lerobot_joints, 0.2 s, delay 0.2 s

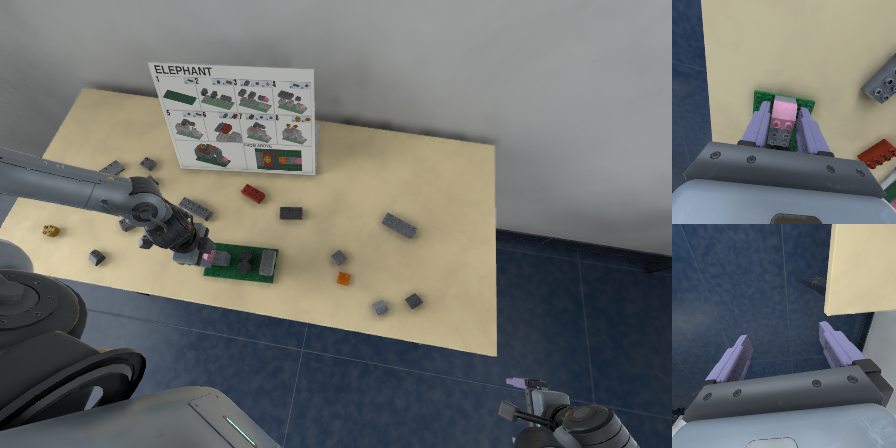R joints -15 5 7 122 20 -109 32, 329 -330 137, 0 0 -100, 84 54 0, 94. L joints 32 88 -94 116 -32 -24 45, 181 446 46, 0 0 -100, 86 51 0, 39. Torso joints 515. Base. Camera 205 34 862, 29 22 -93, 60 -80 0
{"right_j1.pos": -14.7, "right_j2.pos": 4.6, "right_j3.pos": 7.2, "right_j4.pos": 122.1, "right_j5.pos": 20.3, "right_j6.pos": -109.0, "right_j7.pos": 32.1, "right_grip.pos": 100, "left_j1.pos": 32.4, "left_j2.pos": 87.6, "left_j3.pos": -93.8, "left_j4.pos": 115.7, "left_j5.pos": -31.7, "left_j6.pos": -24.2, "left_j7.pos": 45.4, "left_grip.pos": 41, "t1.pos": 515.0, "forward.pos": 0.0, "left.pos": 0.0, "turn_left.pos": 0.0}

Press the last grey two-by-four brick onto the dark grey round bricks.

{"right_j1.pos": -14.8, "right_j2.pos": 4.6, "right_j3.pos": 7.2, "right_j4.pos": 122.1, "right_j5.pos": 20.3, "right_j6.pos": -108.9, "right_j7.pos": 32.1, "right_grip.pos": 100, "left_j1.pos": 33.2, "left_j2.pos": 90.6, "left_j3.pos": -92.6, "left_j4.pos": 118.8, "left_j5.pos": -33.8, "left_j6.pos": -23.8, "left_j7.pos": 47.1, "left_grip.pos": 41, "t1.pos": 515.0, "forward.pos": -0.1, "left.pos": -0.1, "turn_left.pos": 0.0}
